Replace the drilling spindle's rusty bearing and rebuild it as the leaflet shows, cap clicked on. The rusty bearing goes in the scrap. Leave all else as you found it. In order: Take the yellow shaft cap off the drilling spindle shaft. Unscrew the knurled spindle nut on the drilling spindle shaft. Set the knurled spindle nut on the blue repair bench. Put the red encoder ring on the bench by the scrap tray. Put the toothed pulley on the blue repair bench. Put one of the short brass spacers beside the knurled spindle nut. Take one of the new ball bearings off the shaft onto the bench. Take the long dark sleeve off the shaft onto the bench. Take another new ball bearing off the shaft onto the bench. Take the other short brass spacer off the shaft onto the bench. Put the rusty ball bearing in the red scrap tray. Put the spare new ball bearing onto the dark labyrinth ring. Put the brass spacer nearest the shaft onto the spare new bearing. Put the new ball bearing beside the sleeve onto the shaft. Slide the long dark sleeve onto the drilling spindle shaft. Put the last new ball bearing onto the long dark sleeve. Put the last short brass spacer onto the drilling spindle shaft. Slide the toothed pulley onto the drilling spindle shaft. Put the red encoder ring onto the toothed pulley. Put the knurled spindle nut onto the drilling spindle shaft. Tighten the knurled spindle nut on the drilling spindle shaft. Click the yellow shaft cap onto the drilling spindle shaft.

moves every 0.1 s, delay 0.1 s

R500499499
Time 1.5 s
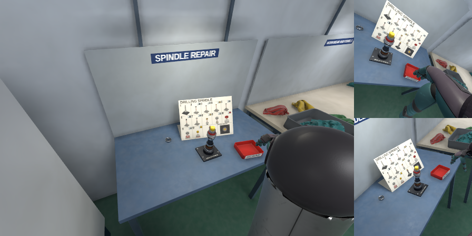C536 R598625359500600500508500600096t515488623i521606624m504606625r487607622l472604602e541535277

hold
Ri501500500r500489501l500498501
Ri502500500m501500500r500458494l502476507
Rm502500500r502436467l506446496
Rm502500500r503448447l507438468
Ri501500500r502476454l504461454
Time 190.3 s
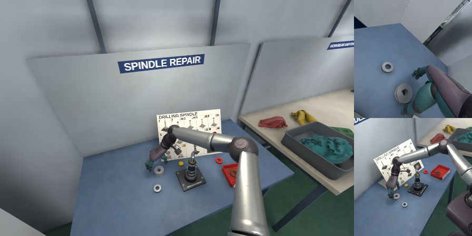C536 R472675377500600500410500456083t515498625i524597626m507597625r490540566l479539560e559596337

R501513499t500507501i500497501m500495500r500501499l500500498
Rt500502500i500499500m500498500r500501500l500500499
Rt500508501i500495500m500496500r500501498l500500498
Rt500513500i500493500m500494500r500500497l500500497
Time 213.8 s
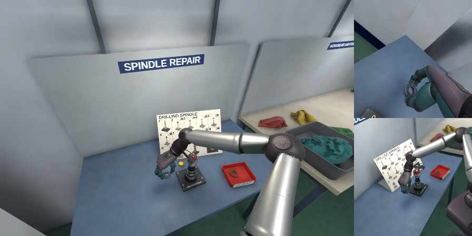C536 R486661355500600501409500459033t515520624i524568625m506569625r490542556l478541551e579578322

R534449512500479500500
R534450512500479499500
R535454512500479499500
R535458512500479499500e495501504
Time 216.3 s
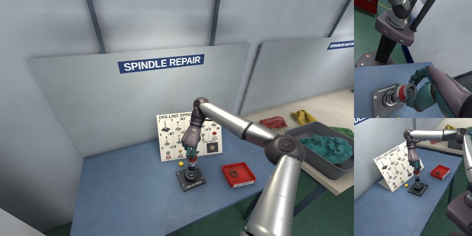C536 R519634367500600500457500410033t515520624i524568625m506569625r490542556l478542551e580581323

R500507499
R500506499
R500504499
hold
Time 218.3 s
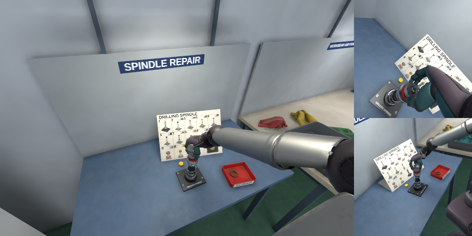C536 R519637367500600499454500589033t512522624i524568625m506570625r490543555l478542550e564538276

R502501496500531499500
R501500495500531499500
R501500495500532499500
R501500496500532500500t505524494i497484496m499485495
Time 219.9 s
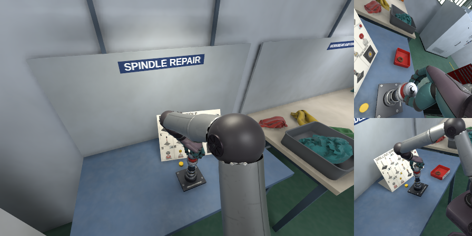C536 R519637367500600501595501469033t518521624i524570625m506569625r490543555l478542550e527545299

R499500497499544500500t499525493i498484496
R499500497499530500500
R500500498499516501500
Rt498525493m500487496
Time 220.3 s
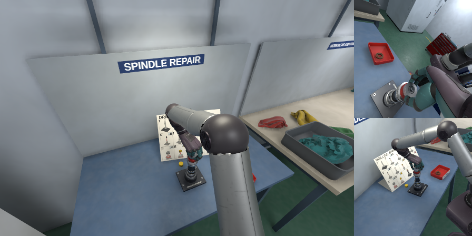C536 R519637367501600500569500427033t517521624i524569625m506569625r490543555l478542550e525551308

hold
hold
R499500498500499500500t498518496i498489497m499491497
Rt500505499i499497499m500497499
Rt500499500i500501500m500501500
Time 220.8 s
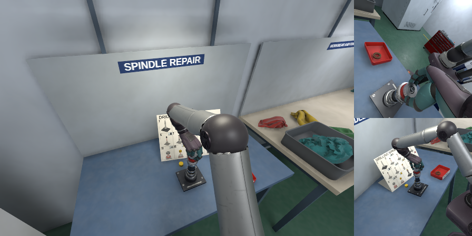C536 R519637367500600500567500426033t517521624i524569625m507569625r490543555l478542550e526552309

Rt500497500i500503500m500504500
R500500498t499495500i500506500m500506500
R500500498500497500500t498492500i499511500m500510500r500499502l500499501
R501499499500487500500t498495500m500507500r500498506l501498505
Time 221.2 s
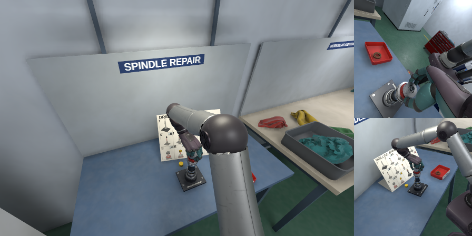C536 R519637367500600500567500426040t517518624i525573626m507573625r490543555l478542550e525552309

R501499499500473500500t499498500i499505500r500499505l501499504
R502499499500458500500i499500500r500499507l501499506
R501499499500447500500i500499500e508480472
R501499498500441500500i500499500r500499505l500499504
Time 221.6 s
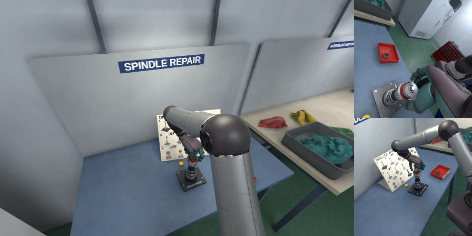C536 R519637367500600500585500448052t516513624i523581626m507580625r490541561l478540555e525549305

R501499499500438500500r500500502l500500502
R501498499501437500500
R500498499501437500500r500500501
R501499498501437500500l501500501
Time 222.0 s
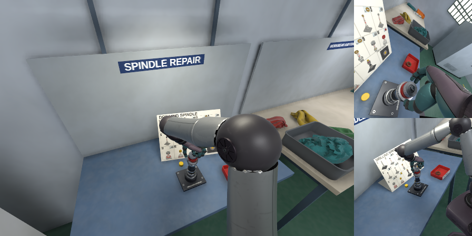C536 R519637367500600500598500520052t515513624i524580626m507580625r490541565l478539559e530541292

R500499498500438500500
R501499498500440500500
R501499498501443501500
R501499498501450501500
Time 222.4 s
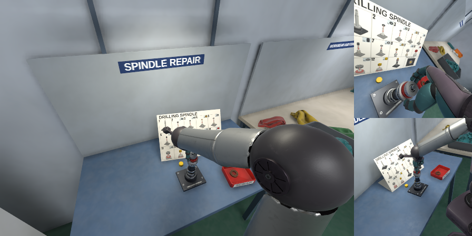C536 R519637367500600499556501583052t515513624i524580626m507580625r490540566l479539560e537535277

R502498499501459501500
R501498500501466501500
R502498501501469501500
R502499500501470501500
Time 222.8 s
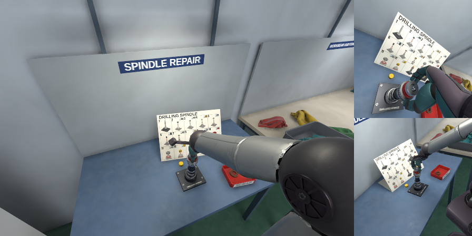C536 R519637367500600499504501600052t515513624i524580626m507580625r490540566l479539560e542534271

R502500500501469500500e535504508
R501499500501469500500
R501499500500468501500
R501498500500462501500
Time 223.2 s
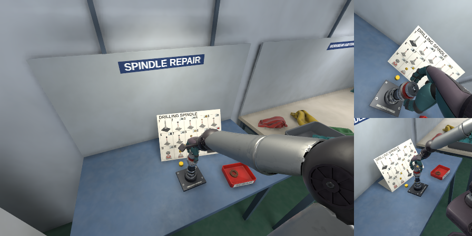C536 R519638367501600500466501594052t515513624i524580626m507580625r490540566l479539560e553535273

R501498499500451501500
R501498500500442501500
R502498500501438501500
R502499500500437501500
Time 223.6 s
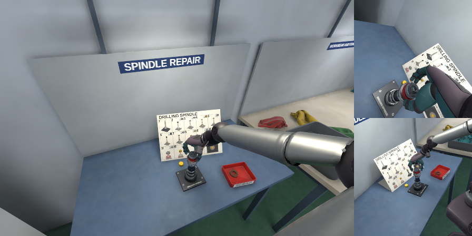C536 R518637367501600499421501562052t515513624i524580626m507580625r490540566l479539560e578546282

R501500499500437500500
R501502499500437500500
R500502499500436499500
R500502499499437499500
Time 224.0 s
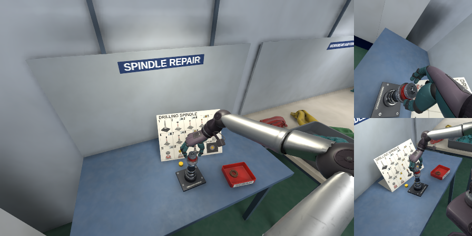C536 R519636367500600501401500489052t516513624i524580626m507580625r490540566l479539560e592566300

R500502499499439498500
R500502498499447498500
R500501498499456498500
R500501498499470498500
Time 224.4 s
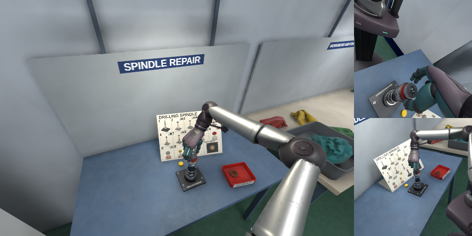C536 R519637367499600501429500430052t516513624i524580626m507580625r490540566l479539560e585578318

hold
R500500499500494499500
hold
hold
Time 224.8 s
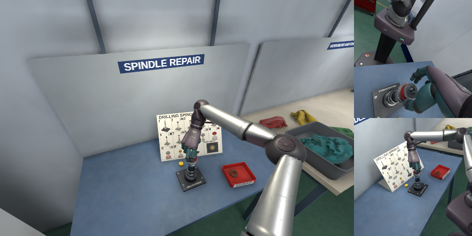C536 R519637366500600500456500410052t516513624i524580626m507580625r490540566l479539560e580580322

R500500499t499501500i500499500m500499500
R500500500500500499500t499505500i500495500m500495500
R500500502500499499500
Rt500505500i500495500m500495500
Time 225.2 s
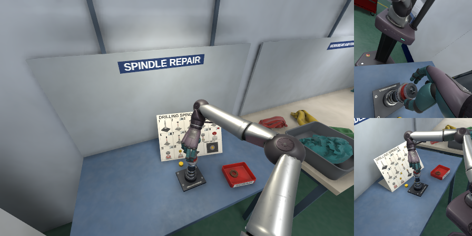C536 R519637367500600500457500410047t515515624i524578626m507577625r490540566l479539560e579580323

R500500500t500504500i500494500m500495500
R500500499t500504500i500494500m500495500
Rt500504500i500494500m500495500
Rt500501500i500499500m499500500
Rt501509499i500495499m500496499r500500499l500500499
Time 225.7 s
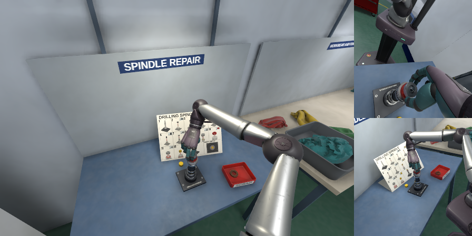C536 R519637367501600500457500409037t515520625i524572626m507572625r490540566l479539560e578580323

Rt502519495i499490497m500492497r500500497l500500497
Rt502526492i498486496m500488495
Rt502525493m499489496r500500497
R501499499500502500500t502525493i498485496m499488496r500500497l501501497
R501499499500513500500
R501499499500527500500r500500497e518495486
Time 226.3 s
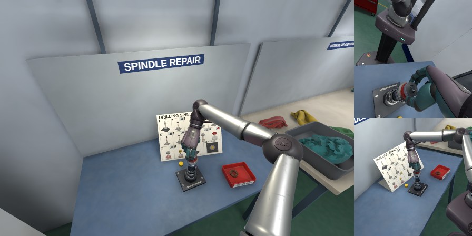C536 R519637367501600500456500410033t514522624i524571625m506570625r490540562l479540556e579580323

R500499499500542500500r500500497l500500498
R500499499500553500500
R500499499500560500500r500501497l500500498
R501499499501562501500
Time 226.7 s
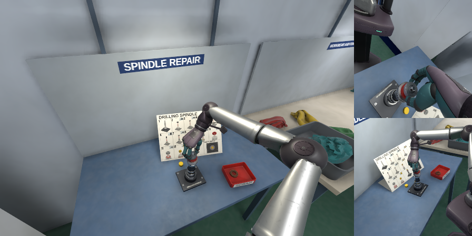C536 R519637367501600499417501445033t514522624i524571625m506570625r490540559l479540553e586576315

R500499499501563501500
R500499499501563501500t504526493r500501498l500501499
R500499499500564500500
R500499498500564500500
